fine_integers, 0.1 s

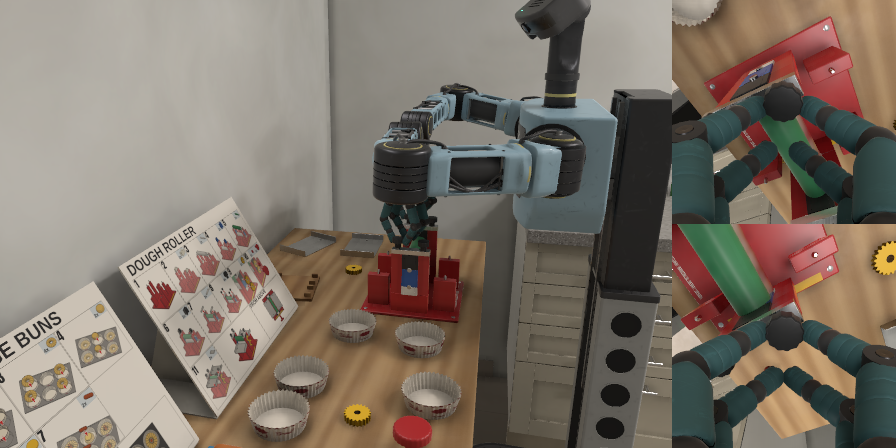R 359 -98 182, 0 0 -100, 90 -43 0, 19, tips 18 -17 131, 19 18 131, -19 7 128, -19 -8 128. L 355 70 182, -1 0 -100, 90 -43 -1, 18, tips 19 17 131, 19 -18 131, -19 -12 130, -19 12 130. Base. Camera 159 1257 612, 27 -91 -32, -96 -28 -2
35851,-9771,18211,-26577,-16727,-64,1946,1826,-1738,13083,1857,1828,13093,-1857,693,12766,-1857,-761,12778,35520,6994,18175,-26573,-16698,81,1829,1893,1657,13131,1857,-1792,13112,-1857,-1246,12990,-1857,1155,12959,0,0,0

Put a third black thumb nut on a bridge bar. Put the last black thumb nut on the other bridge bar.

35857,-9787,18126,-26583,-16719,-22,432,1840,-975,12836,1857,725,12694,-1857,792,12769,-1857,-762,12681,35587,7075,18107,-26547,-16746,98,363,1893,1245,13030,1857,-993,12912,-1857,-1145,12856,-1857,1059,12826,1,-1,1
